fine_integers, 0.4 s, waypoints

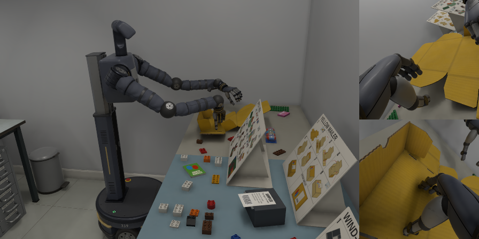R 616 -18 15, 2 2 -100, 10 99 2, 93, tips 15 -9 124, 21 96 126, 4 102 125, -13 98 121, -28 98 106. L 751 193 99, 44 -45 -78, -38 70 -61, 48, tips 15 -15 124, 21 -78 126, 4 -78 126, -12 -79 121, -28 -80 109. Base. Camera 550 -1775 726, -9 93 -36, 100 8 -5
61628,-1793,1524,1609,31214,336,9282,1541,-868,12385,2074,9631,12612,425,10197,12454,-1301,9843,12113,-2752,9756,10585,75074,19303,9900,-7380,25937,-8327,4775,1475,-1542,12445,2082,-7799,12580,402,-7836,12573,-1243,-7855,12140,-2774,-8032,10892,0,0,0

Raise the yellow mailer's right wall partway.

61630,-2017,4207,1871,31212,-46,7456,1559,1141,12604,2045,9255,12653,356,9546,12484,-1282,9782,12115,-2758,9846,10590,73367,18586,12255,-6120,27292,-6913,5385,1474,-1233,12445,2082,-8113,12580,402,-8144,12573,-1242,-8263,12140,-2776,-8464,10894,-4,0,6
